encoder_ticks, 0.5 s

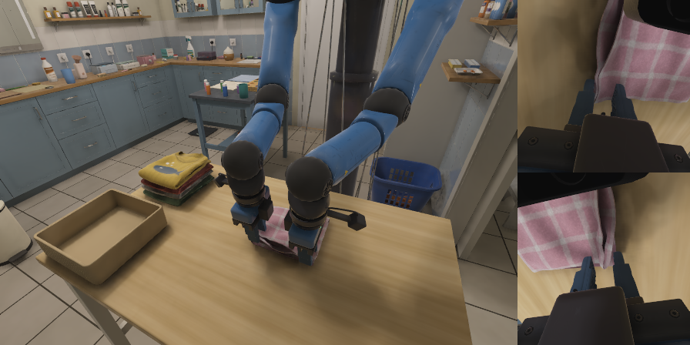R joints -15 36 57 2 -103 -75, 588 -74 835, -17 0 -99, 99 0 -17, 26. L joints -16 38 52 2 -100 -74, 594 58 830, -17 0 -99, -99 0 17, 26. Torso joints 680. Base. Camera 973 153 1284, -74 -41 -53, -46 89 -5
1881,2460,2701,2073,878,1198,26,1865,2486,2644,2076,910,1206,26,680,0,0,2048

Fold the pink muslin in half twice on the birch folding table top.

1877,2417,2829,2052,881,1199,26,1860,2430,2796,2053,900,1209,26,680,0,0,2048
